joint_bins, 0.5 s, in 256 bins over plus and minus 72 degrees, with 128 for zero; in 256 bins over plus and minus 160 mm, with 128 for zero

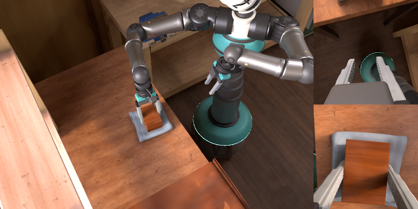R joints 63 70 -58 101 -95 81 -10, 442 -300 50, 25 19 -95, 61 -79 0, 70. L joints 105 22 -84 116 104 -77 40, 299 -76 156, 2 -30 -95, -82 -55 16, 40. Torso joints 220. Camera 1193 5 1350, -52 -19 -83, -27 96 -5

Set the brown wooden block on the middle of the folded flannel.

128 128 128 128 128 128 128 255 128 128 128 128 128 128 128 128 128
